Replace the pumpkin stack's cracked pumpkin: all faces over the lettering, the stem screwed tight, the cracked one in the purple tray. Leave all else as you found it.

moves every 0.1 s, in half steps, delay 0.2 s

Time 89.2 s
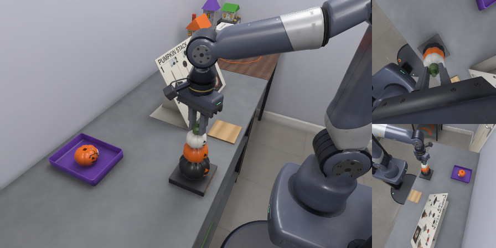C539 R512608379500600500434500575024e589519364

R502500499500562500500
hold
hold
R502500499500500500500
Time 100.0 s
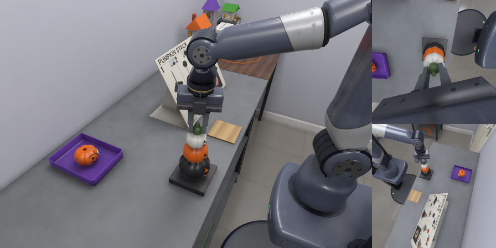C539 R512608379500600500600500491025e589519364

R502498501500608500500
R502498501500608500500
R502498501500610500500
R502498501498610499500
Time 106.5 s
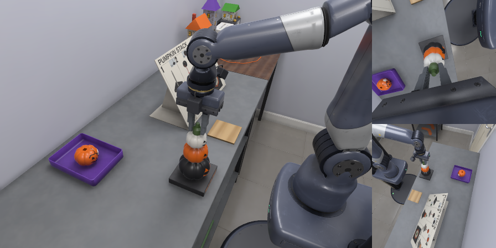C539 R512608379500600500585500448024e589519364

R502498501500606500500
R502498501498606499500
R502498501498608499500
R502498499498608499500
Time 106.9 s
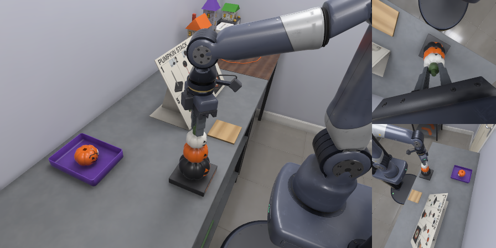C539 R512608379500600500522500402024e589519364

R502498499498606499500
R502498499498606501500
R502498499498608501500
R502498499498606501500
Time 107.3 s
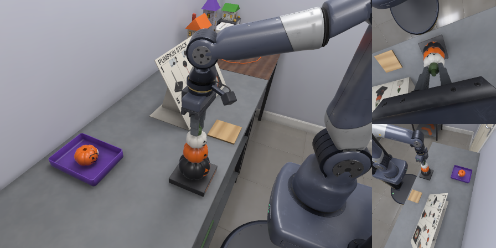C539 R512608379500600501444501417024e589519364

R502498499498606501500
R502498499498606501500
R501498498498608501500
R501498498498608501500
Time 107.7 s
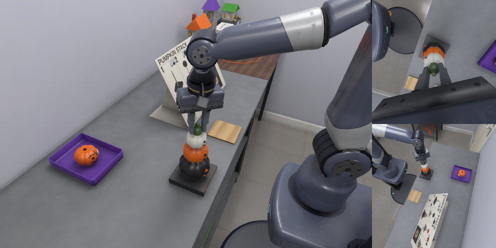C539 R512608380501600501401501484024e589519364

R501498498498608501500
R501498498499608502500
R501498498499606502500
R501498498499592502500
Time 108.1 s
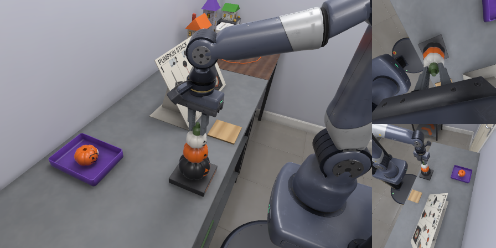C539 R512608379501600500420500560024e588519364

R502498501499578502500
R502498501498572499500
R502498499498566499500
R502498499500542500500
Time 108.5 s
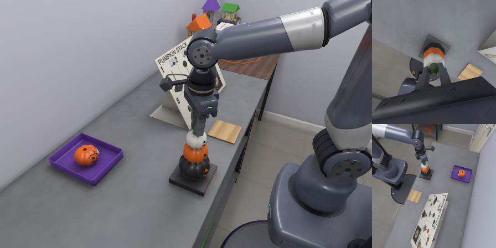C539 R512608379500600500473500596024e589519364

hold
hold
hold
R502498501500502500520
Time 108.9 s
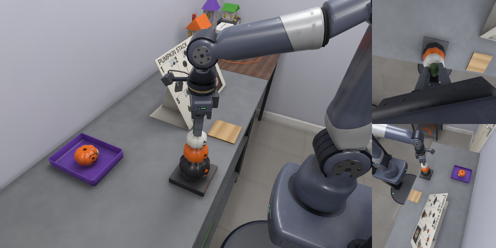C539 R512608379500600500497500600024e589519364

hold
hold
hold
hold
hold
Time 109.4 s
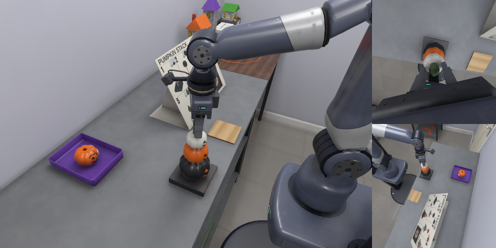C539 R512608379500600500498500600043e589519364

R500482500499500502536
R500452500499500504500
R502442501496496513500
R507458498495492526500
R512474495494488534500
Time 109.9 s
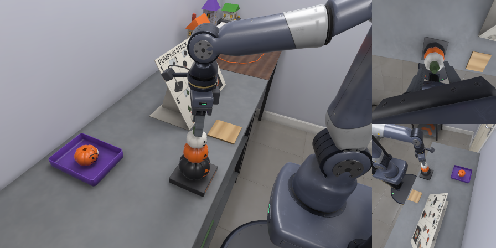C539 R512603379499600500498500600054e591518364

R516482494493488538500
R518486495493488538500
R519486493494488536500
R519484493494488536500
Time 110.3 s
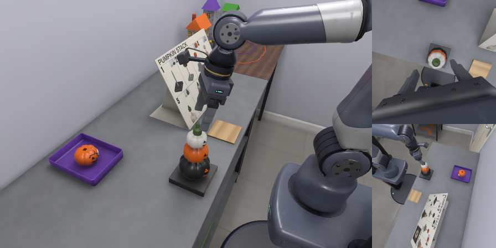C539 R514597378476597495490503599080e607517360

R521484493491488537500
R523484494491488537500
R521484493494488536500
R521482493494488536500
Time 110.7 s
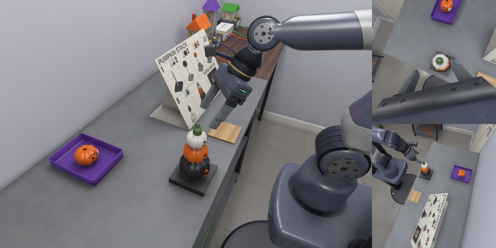C539 R518594376451586487479503598080e622519354

R523484494494488536500
R518488495494490527500
R507494498
R500498500499498504500
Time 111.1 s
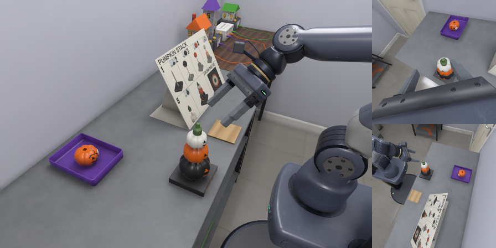C539 R523590374431569478470501595080e630523344

hold
hold
hold
hold
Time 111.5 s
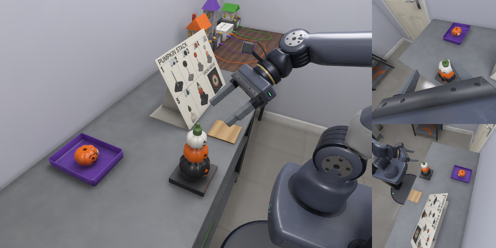C539 R523589374427564475468500595080e631524342

hold
R499500502
hold
R499500502
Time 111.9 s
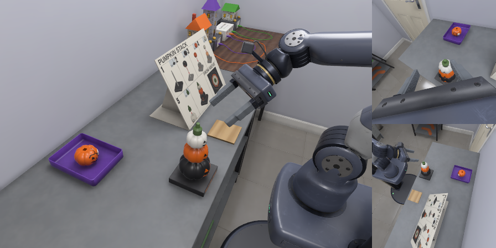C539 R524589374427564475468500595080e631523342

hold
hold
hold
hold
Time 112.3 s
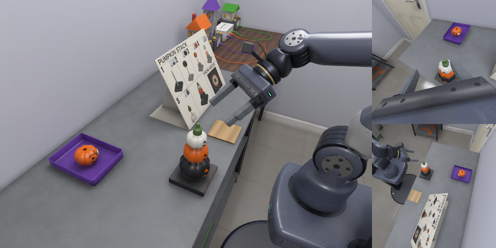C539 R523589374427564475468500595080e630523342

done
